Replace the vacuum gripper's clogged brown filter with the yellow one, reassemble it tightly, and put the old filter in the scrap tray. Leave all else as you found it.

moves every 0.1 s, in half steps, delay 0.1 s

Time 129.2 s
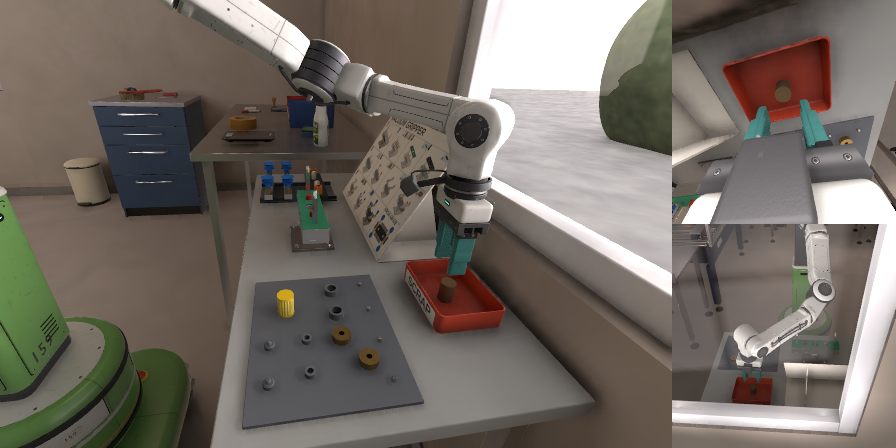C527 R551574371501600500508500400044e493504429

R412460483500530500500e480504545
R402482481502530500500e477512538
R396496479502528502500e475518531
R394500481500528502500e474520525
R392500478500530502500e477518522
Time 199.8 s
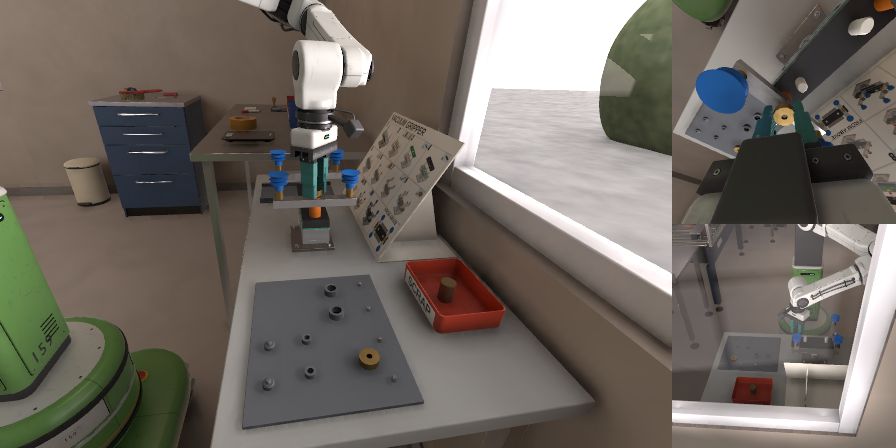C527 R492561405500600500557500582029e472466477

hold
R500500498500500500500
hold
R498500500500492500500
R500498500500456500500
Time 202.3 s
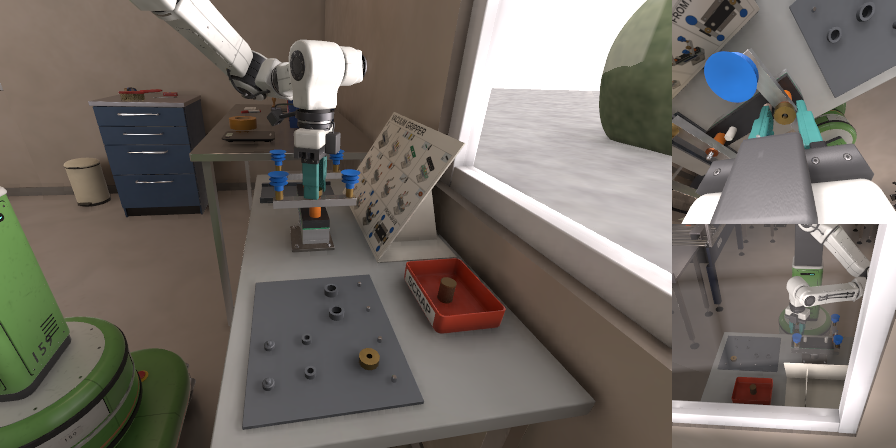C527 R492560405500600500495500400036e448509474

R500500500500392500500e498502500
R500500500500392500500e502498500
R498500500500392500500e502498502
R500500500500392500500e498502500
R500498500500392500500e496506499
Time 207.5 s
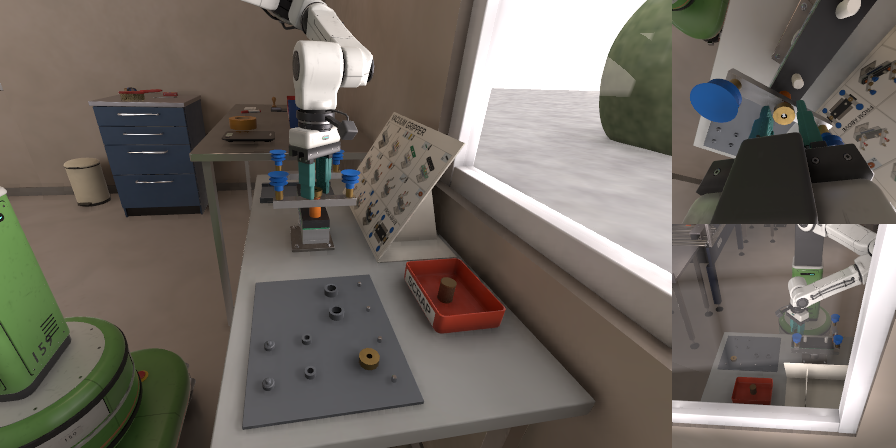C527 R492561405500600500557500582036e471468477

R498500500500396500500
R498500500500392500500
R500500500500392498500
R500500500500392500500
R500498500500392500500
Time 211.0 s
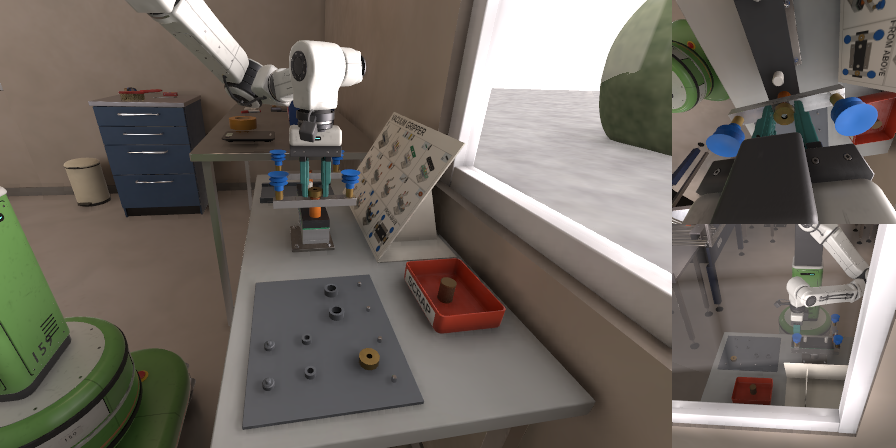C527 R492561405500600500599500513029e445514472

hold
hold
R500500500500546500500
R500500500500590500500e533446528
R500500500500610500500
R500500500500612500500
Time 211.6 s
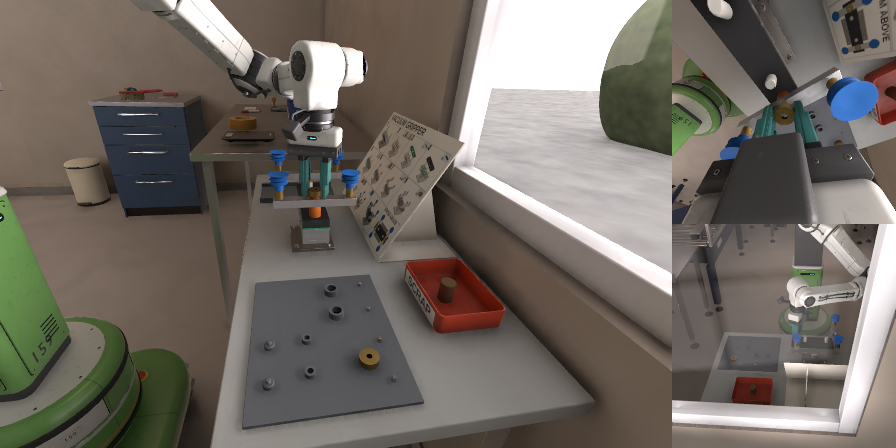C527 R492561405500600500593500463029e450505476

R500500500500614500500e537434518
R498500500500614500500
R498500500500612500500
R498500500502612500500e536442506
R498500500502612500500
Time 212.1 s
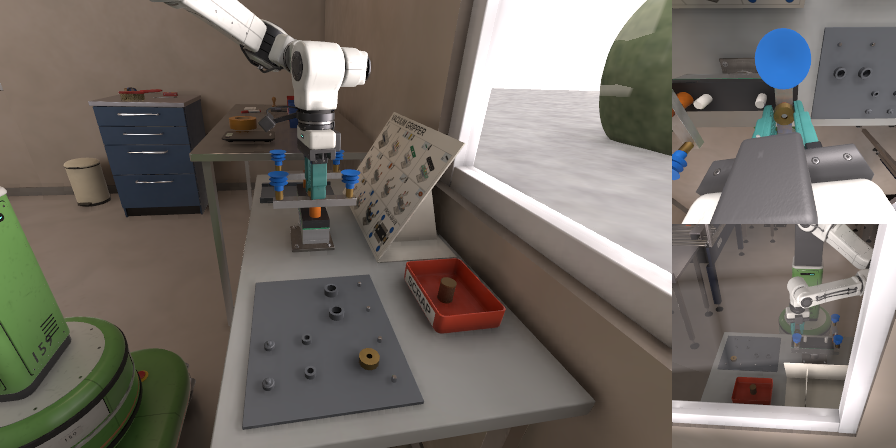C527 R492561405500600500516500401029e459489480

R498500500500612500500
R498500500502614500500e535444498
R498500502502614500500
R498500502502612500500
R500500502502612500500e533446491
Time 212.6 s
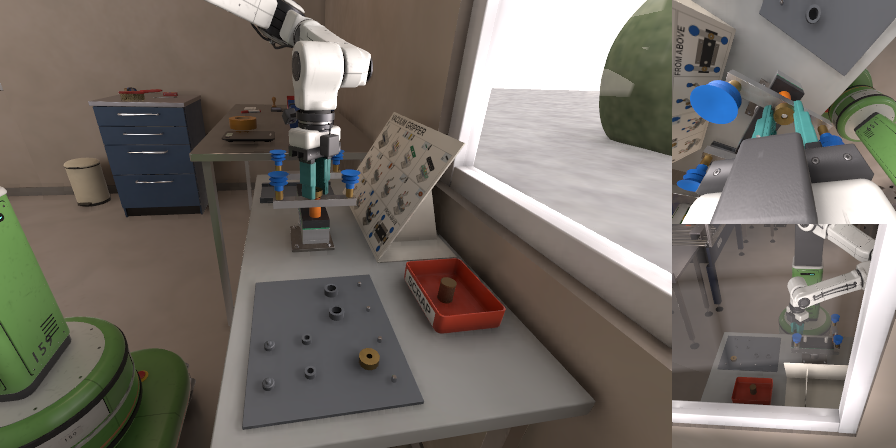C527 R492561405500600500424500435029e467476479

R500500502500614500500
R500500502500614500500
R500500502502612498500e511482494
R500500502502612498500e500502500
R500500502500614500500e500500498
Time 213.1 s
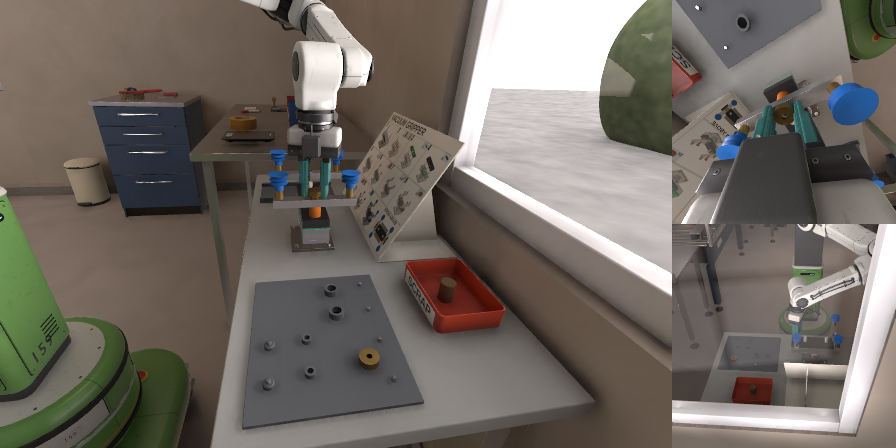C527 R492561405500600500405500531029e472468477

R500500502500614500500e500498500
R500500502500614500500e500498500
R500500500500614500500e495508503
R502500500500614500500
R502500500500612500500e500500502
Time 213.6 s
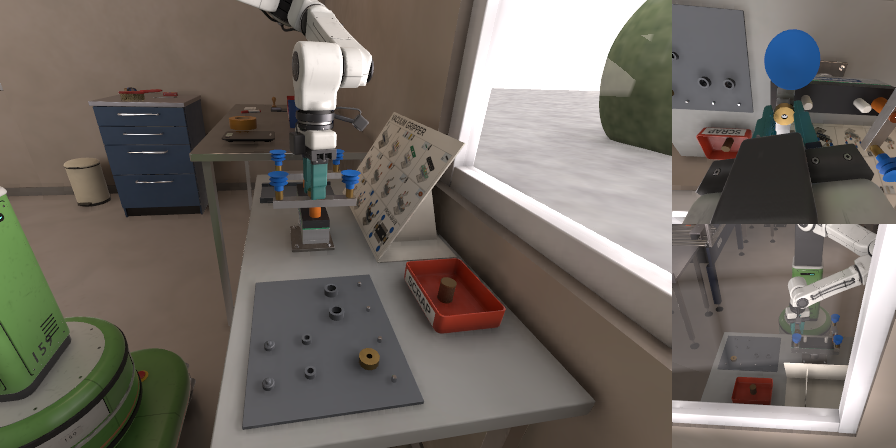C527 R492561405500600500477500597029e472467477

R502500500500598500500
R502500500500580498500e502496498
R500500500500572498500e495506503
R498500500500566500510
R500500500500542500500e500500500
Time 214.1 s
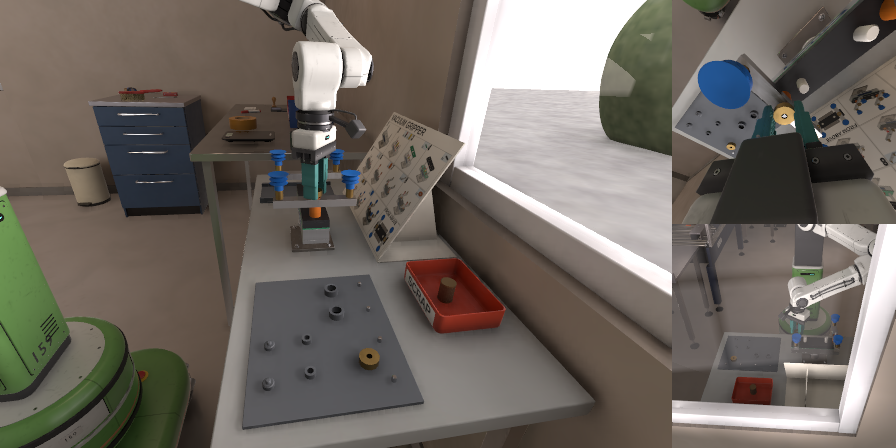C527 R492561405500600500547500588029e472467477

hold
R500500500500504500500
hold
hold
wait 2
R498482500e488506510
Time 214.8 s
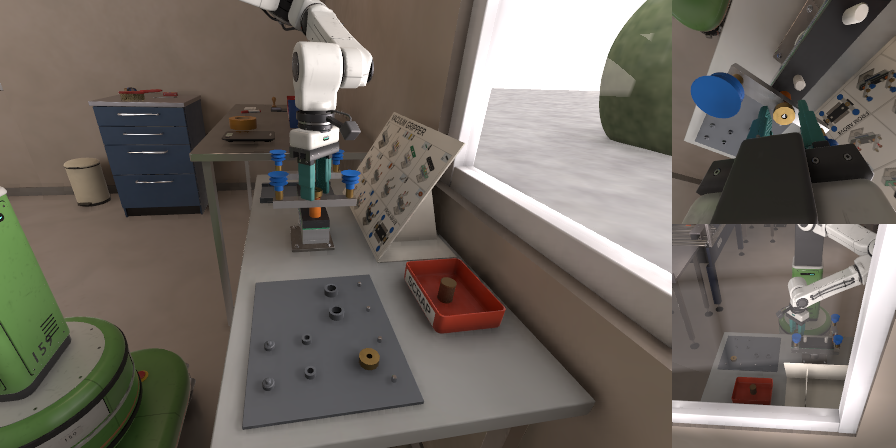C527 R492561405500600500554500584040e472467477

R498462498500498500500e481510512
R503438486500490500500e488506508
R511424468500482500500e511494494
R522438437500474500500e545512465
R532464411500470500500e572532434
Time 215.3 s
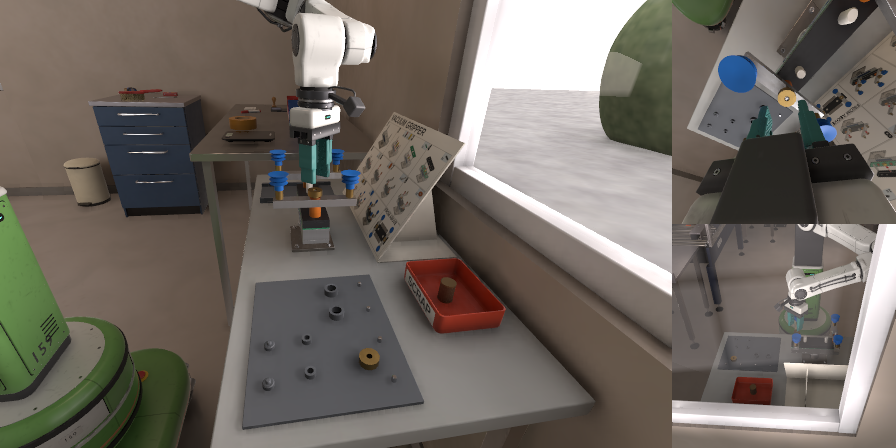C527 R493548400500600500546500589040e473469476

R538486394500468500500e587532413
R536496391500468500500
R536500391500468500500
R536500391500468500500
R536502391500468500500
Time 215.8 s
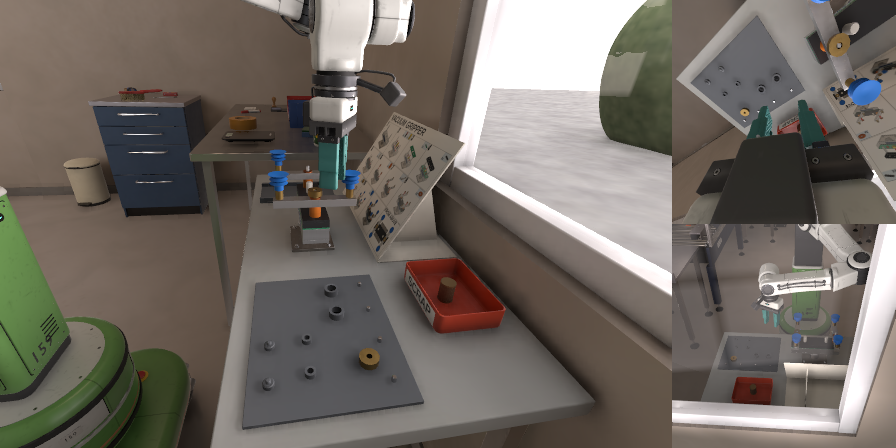C527 R503545373500600500518500598040e494477451

R538506392498468498500
R537518396498468498500e539520398
R534534399498468500500e530522400
R530556408500468500500
R527574424500468498500
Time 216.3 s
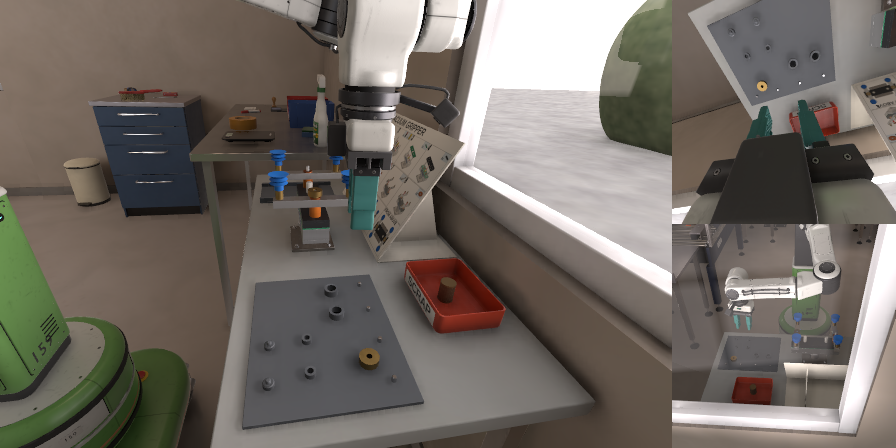C527 R513550346499600500489500599040e503483424

R521592443498472498500
R514604462498478498500
R509608479498488498500e483556468
R504604491498496498500e483546476
R502582500
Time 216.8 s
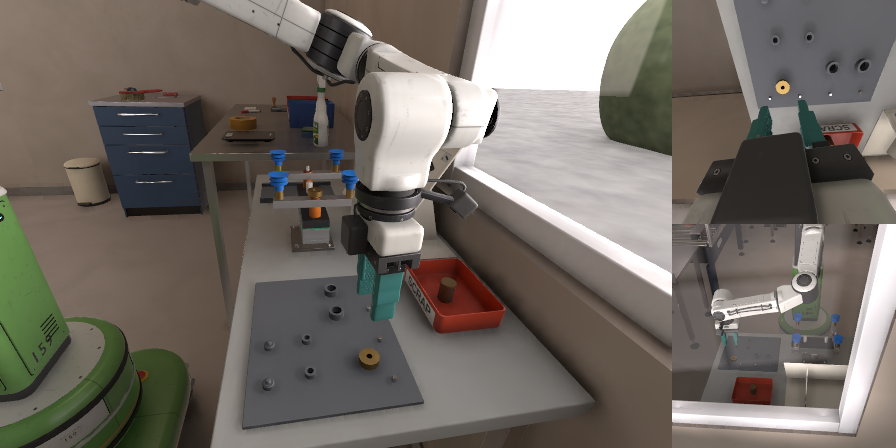C527 R517575334499600500470500595040e500497411

R502554502
R502526502
R500508500500500500500
hold
hold
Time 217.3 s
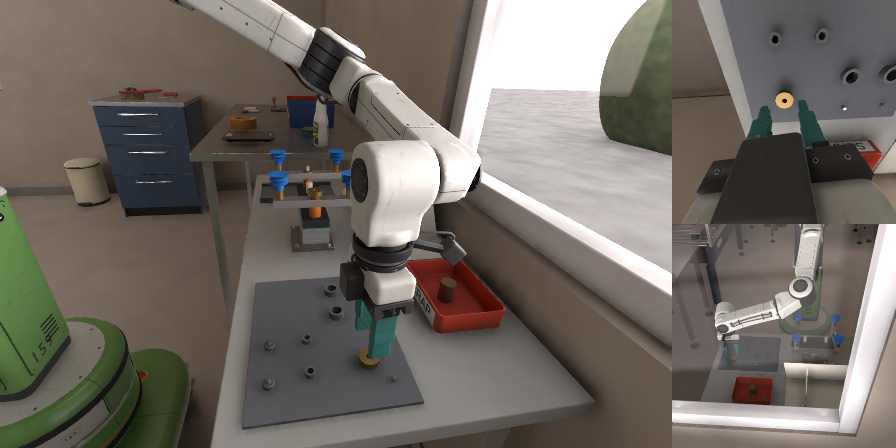C527 R517585334500600500470500595040e499501410

hold
R500508502
R500520502
R500538500
R498550500
R498544500
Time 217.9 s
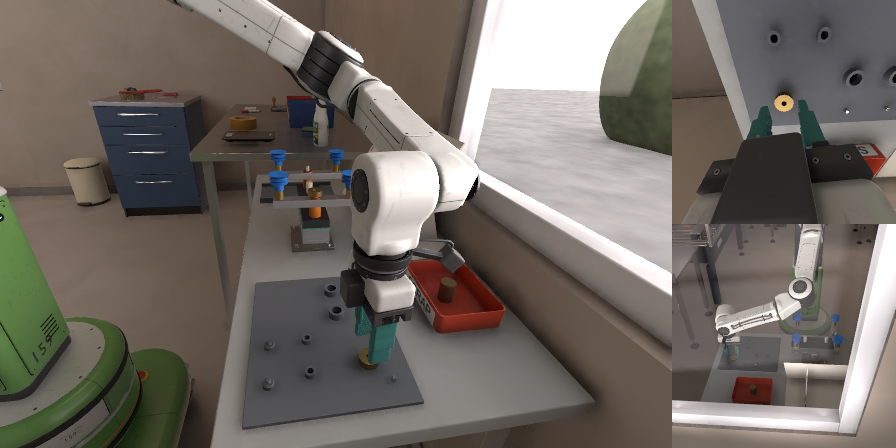C527 R517591334500600500470500595040e497505409

R500528500
R500512500
hold
R500500500
R500500500500500500460
